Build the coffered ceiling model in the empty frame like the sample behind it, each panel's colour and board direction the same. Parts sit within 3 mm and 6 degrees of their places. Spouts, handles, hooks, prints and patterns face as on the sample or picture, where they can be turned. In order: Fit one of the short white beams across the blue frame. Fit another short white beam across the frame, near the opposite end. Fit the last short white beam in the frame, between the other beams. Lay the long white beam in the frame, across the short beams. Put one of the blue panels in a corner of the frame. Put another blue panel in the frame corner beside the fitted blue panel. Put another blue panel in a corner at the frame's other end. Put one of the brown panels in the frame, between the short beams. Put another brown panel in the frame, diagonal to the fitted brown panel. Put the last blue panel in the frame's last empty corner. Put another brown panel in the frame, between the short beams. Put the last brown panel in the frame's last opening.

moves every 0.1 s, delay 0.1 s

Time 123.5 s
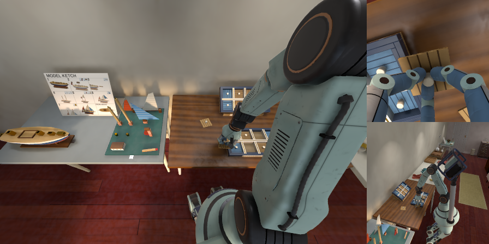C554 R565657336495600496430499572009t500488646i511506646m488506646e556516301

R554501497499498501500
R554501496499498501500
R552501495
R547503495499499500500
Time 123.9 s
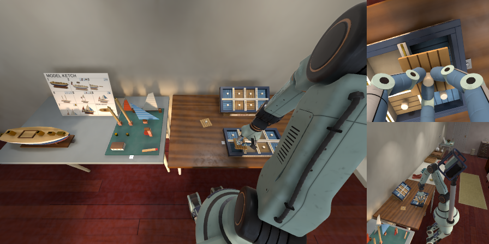C554 R589657335492600495428498570009t500488646i511506646m488506646e568518302

R536506496499499500500
R523508498499499499500
R511506499
hold
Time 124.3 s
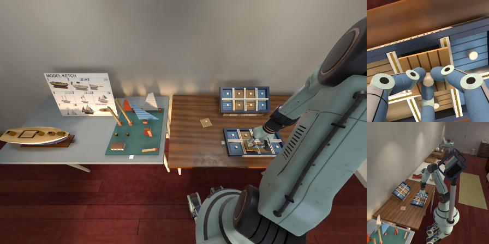C554 R603659333492599493428499569009t500488646i511506646m488506646e577522304

hold
hold
R500505500499499499500
R500510500498499499500
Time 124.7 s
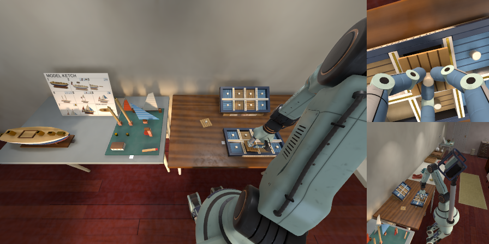C554 R603660333493600493427499569009t500488646i511506646m488506646e578522305

R501508501
R502504502
R502504501502500498500
R500505500503500497500
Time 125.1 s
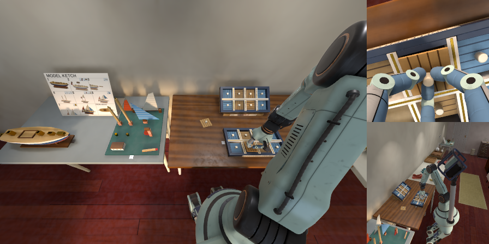C554 R604663334494599492427501568009t500488646i511506646m489506646e579524307

R499507499505500496500
R498509498505500495500
R498509498503500496500
R499508499
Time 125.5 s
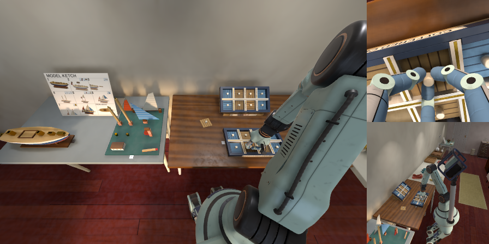C554 R603666333500600498427501568009t500489646i511506646m489507646e578524308

R500506500
R500503500
R500501500
hold
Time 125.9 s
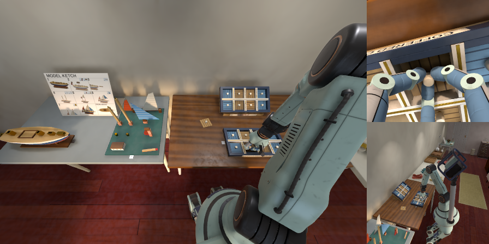C554 R603668333501600499427501568009t500489646i511506646m489507646e579526309

hold
Rt500505498i493497497m506497497
R500500500t500499500i499500500m500499500
Rt500498500i502501500m498501500
Rt500496500i504502500m497502500
Rt500493500i507504500m494504500
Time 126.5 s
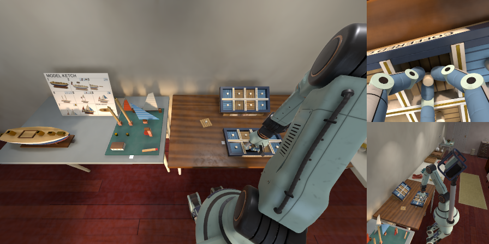C554 R603668333501600499427501568012t500487647i512507647m487507646e579525309

Rt500493500i508505500m492505500
Ri508506501m491506501
R499500500i508506502m490506502
R499494501i508506503m491506503
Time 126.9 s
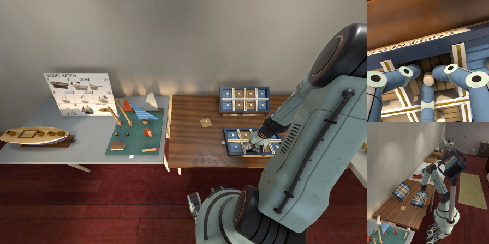C554 R603668333501600499427501568021t500479647i515508645m485508644e579525309

R498486502i507505502m492505502
R490478508500498500500i503502501m495504502
R480475516500497500500t500501500i499499500m501500500
R471482524500496501500t500505498i493495497m508496497
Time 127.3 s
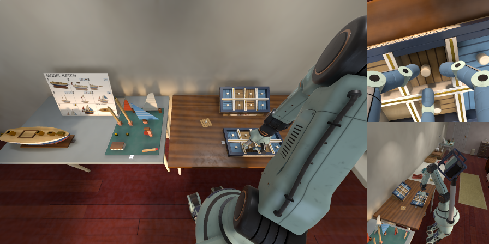C554 R601662334501600499426501568035t500479647i523513647m476514647e575522305

R464492530500495501500t500499500i496498499m506496499
R461498533500494500500t500502499i495497498m505497498
R460500533500494500500t500497501i500500501m500499501
R461500532501494501500m500500501
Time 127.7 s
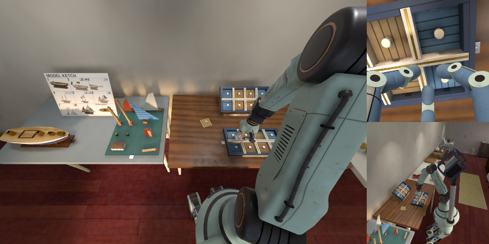C554 R586657347501600499421502562025t500480646i518510646m482511646e566520306

R460500533501494501500t500498501
R460501533501494501500
R460500533501495501500
R460500532500495501500
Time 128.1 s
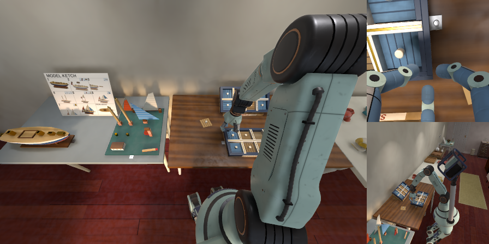C554 R569657361501600499416501555027t500479647i518511646m482511647e558524312

R461500532500494501500
R463502531501494501500
R466504529501495501500
R474507521501497501500
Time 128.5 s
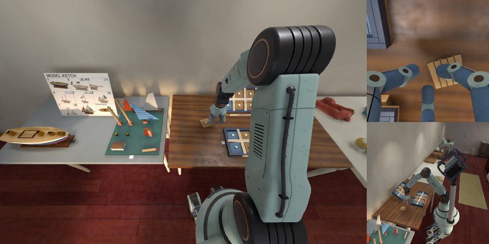C554 R551657375501600499412501547027t500478647i518511646m482511647e550529318

R483510513501498501500
R493507507
R498502502
R500500500500500500500
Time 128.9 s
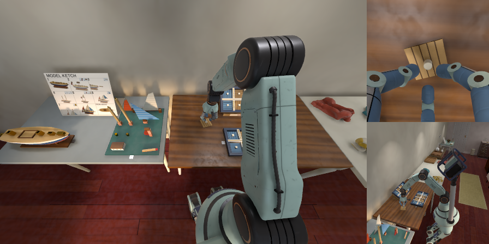C554 R543660382500600500410500544027t500479647i518511646m482511647e547534322

hold
hold
R500506500
R501513500
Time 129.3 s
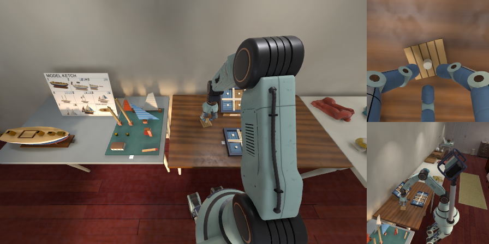C554 R543661382500600500410500544027t500479647i518511646m482511647e546534322

R501517500
R500517500t500507500i495497500m505497500
R500515500t500504499i498499499m502499499
R500512500t500506498i494496497m507496497
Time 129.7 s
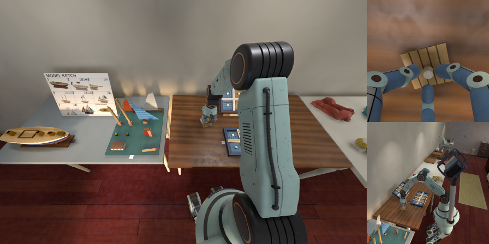C554 R543668382500600500410500544021t500482647i516509647m484510647e546538325

R500507500t500505500i496498500m504498500
Rt500503501i498499501m502499501
Rt500503501i499499502m502499502
Rt500498500i497498500m503498500
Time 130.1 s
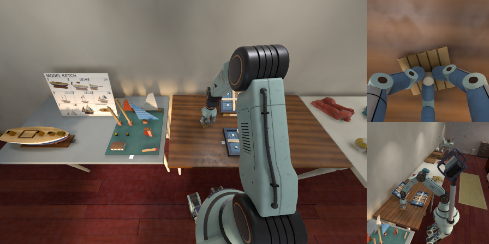C554 R543670382500600500410500544013t500486647i513508646m487508646e546540327

Rt500501499i499499499m501499499
Rt500506497i494497496m506497496
Rt500511496i489494494m511494494
Rt500512494i487493492m513492492
R500499500t500510495
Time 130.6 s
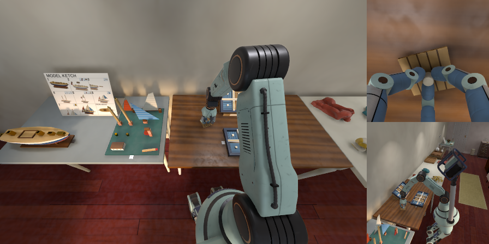C554 R543670382500600500410500544010t500488646i512507646m489507646e546540327

R500492500
R502483499
R511475496500501500500
R522471492500502499500
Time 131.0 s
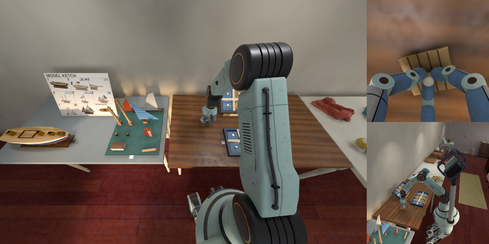C554 R544667382500600500410500544009t500489646i511507645m489507646e546538325

R533478488501504499500
R541488486501505499500
R546495484501505498500
R547498483501505498500
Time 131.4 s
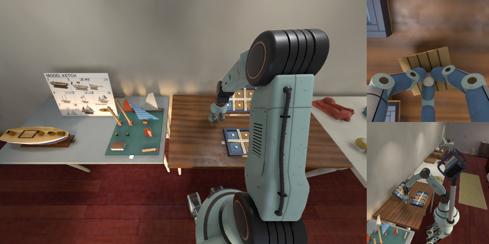C554 R557657377501600502413500549009t500489646i511507645m489507646e553530318

R546500484501505499500
R547500483500506498500
R547500483501506498500
R547500484501505498500i488493493m513493493
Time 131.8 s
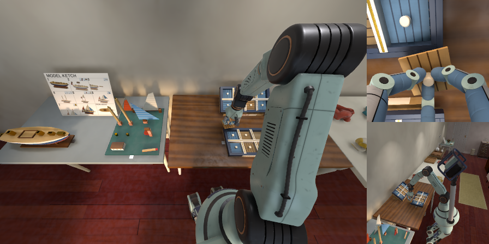C554 R578657370503600503417501556009t500489646i511507645m489507646e562527315

R546500484501505498500
R546500484501506498500
R547500483501506498500
R546500483501505498500
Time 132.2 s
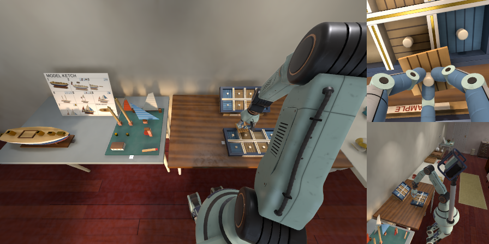C554 R599657363505600505422501563009t500489646i511507646m489507646e571526312

R544501485501505499500
R540503486501505499500
R531506489501504499500
R518508494
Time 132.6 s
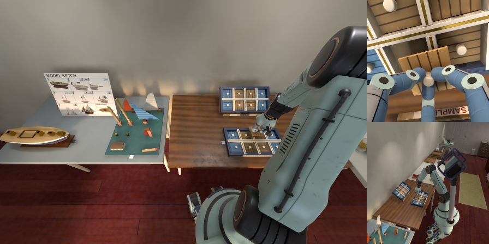C554 R619657356507600506427501569009t500489646i511507646m489507646e581527310

R508506497500501499500
hold
R500499500500500499500
hold
